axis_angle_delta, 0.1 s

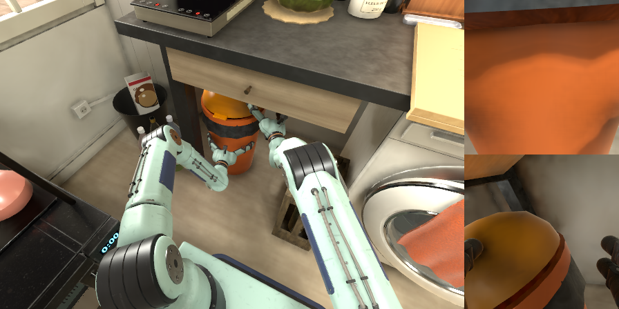R 827 269 512, 83 56 -1, 48 -73 -49, 145, tips 0 -85 177, 15 83 178, -15 83 178. L 780 415 280, 96 24 -10, 25 -97 0, 152, tips 0 111 164, 15 -111 164, -15 -109 167. Camera 38 34 1188, 56 28 -78, 45 -89 0

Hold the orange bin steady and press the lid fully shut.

right position: -0.1 0.0 -0.6; rotation: -0.72 0.33 -0.61 0.1; gripper: 14.5; thumb: 0.0 0.0 0.0; index: 0.0 0.0 0.0; middle: 0.0 0.0 0.0
left position: 0.0 0.0 0.0; rotation: 0.88 0.33 -0.33 0.1; thumb: 0.0 -0.6 0.4; index: 0.0 0.6 0.4; middle: 0.0 0.3 0.2
